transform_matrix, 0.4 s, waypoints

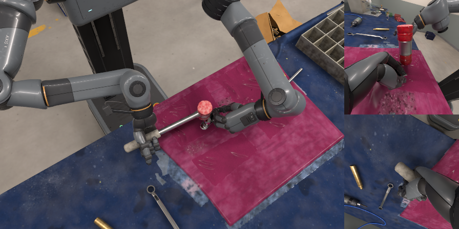R 623 -157 55, 95 -23 -22, -22 3 -98, 0, tips 22 54 115, 25 41 67, 6 38 67, -13 33 62. L 594 108 36, -71 -7 -70, -20 97 11, 0, tips 17 -39 122, 24 -53 124, 6 -53 124, -14 -43 56. Camera 873 -242 862, -38 24 -89, 54 84 0
right matrix: -0.232 -0.216 0.948 0.623 -0.972 0.030 -0.231 -0.157 0.021 -0.976 -0.217 0.055; gripper: 0.000; thumb: 0.022 0.054 0.115; index: 0.025 0.041 0.067; middle: 0.006 0.038 0.067; ring: -0.013 0.033 0.062
left matrix: -0.677 -0.203 -0.707 0.594 -0.223 0.973 -0.065 0.108 0.701 0.114 -0.704 0.036; gripper: 0.000; thumb: 0.017 -0.039 0.122; index: 0.024 -0.053 0.124; middle: 0.006 -0.053 0.124; ring: -0.014 -0.043 0.056

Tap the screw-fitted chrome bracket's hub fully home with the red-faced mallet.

right matrix: -0.210 -0.156 0.965 0.614 -0.960 0.222 -0.174 -0.167 -0.187 -0.963 -0.196 0.133; thumb: 0.023 0.060 0.111; index: 0.025 0.042 0.059; middle: 0.006 0.042 0.061; ring: -0.013 0.037 0.059
left matrix: -0.678 -0.204 -0.706 0.592 -0.229 0.972 -0.060 0.105 0.698 0.121 -0.705 0.036; thumb: 0.025 -0.078 0.099; index: 0.023 -0.043 0.120; middle: 0.006 -0.034 0.112; ring: -0.013 -0.043 0.056
